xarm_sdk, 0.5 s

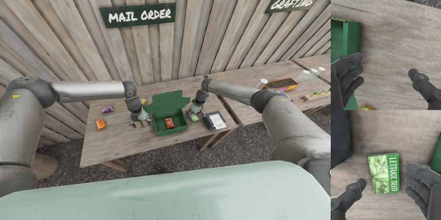R 571 -282 41, 1 1 -100, -32 95 1, 66, tips 0 -43 145, 23 41 146, 0 41 146, -23 41 146. L 489 114 122, 0 0 -100, -27 96 0, 77, tips 0 48 145, 23 -46 147, 0 -47 147, -23 -46 147. Base. Head -6 55. Camera 128 -9 780, 57 -6 -82, -10 -99 0
right.set_servo_cartesian([571.4, -281.6, 41.5, 179.6, 0.9, -161.2])
right.set_gripper_position(444)
right.move_thumb(0.0, -42.5, 145.0)
right.move_index(23.0, 41.0, 146.4)
right.move_middle(0.0, 41.0, 146.4)
right.move_ring(-23.0, 41.0, 146.4)
left.set_servo_cartesian([488.5, 114.0, 122.1, -180.0, 0.3, -164.4])
left.set_gripper_position(520)
left.move_thumb(0.0, 48.2, 144.9)
left.move_index(23.0, -46.4, 146.5)
left.move_middle(0.0, -46.6, 146.9)
left.move_ring(-23.0, -46.4, 146.6)
base.move(0.0, 0.0, 0.0)
head.move(-5.9, 54.9)

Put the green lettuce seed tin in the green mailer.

right.set_servo_cartesian([571.6, -281.7, 29.8, 179.6, 0.9, -161.2])
right.set_gripper_position(455)
right.move_thumb(0.0, -43.7, 145.0)
right.move_index(23.0, 41.7, 146.4)
right.move_middle(0.0, 41.7, 146.4)
right.move_ring(-23.0, 41.7, 146.4)
left.set_servo_cartesian([518.4, 234.3, 106.1, -179.9, 0.2, -160.2])
left.set_gripper_position(524)
left.move_thumb(0.0, 48.6, 144.9)
left.move_index(23.0, -46.8, 146.5)
left.move_middle(0.0, -47.0, 146.9)
left.move_ring(-23.0, -46.8, 146.6)
base.move(0.1, 0.0, 0.0)
